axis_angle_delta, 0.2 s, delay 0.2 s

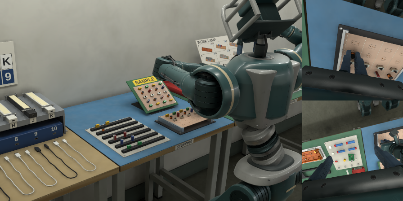R 311 -332 309, 0 0 -100, 0 100 0, 110. L 396 -135 43, 0 1 -100, -1 100 1, 11. Base. Camera -688 1099 732, 71 -60 -37, -64 -77 3

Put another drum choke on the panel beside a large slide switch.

right position: 0.0 0.0 0.0
left position: 0.0 0.0 -0.4; rotation: -0.95 -0.30 -0.10 0.1; gripper: 0.8
base: 0.0 0.0 0.0
